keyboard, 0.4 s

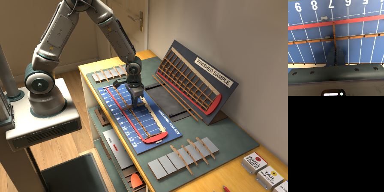R -36 752 888, 1 100 0, -46 0 89, 3. Base. Camera 801, 1 62 79, 100 -2 0

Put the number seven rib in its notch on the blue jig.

> f4 x3
